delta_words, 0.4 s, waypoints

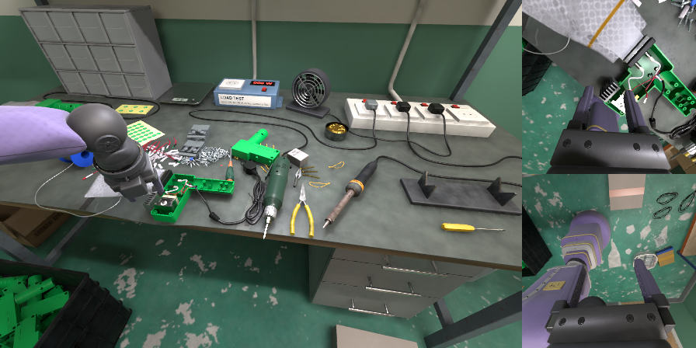R 257 125 64, 0 100 0, 99 0 -14, 68. L -231 316 300, -11 95 28, 91 -2 42, 42. Camera 375, 0 67 74, 100 0 0

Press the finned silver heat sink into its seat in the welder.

R near 1 tipaway 0 L right 1 down 4 tipnear 11 ccw 42 tipright 10
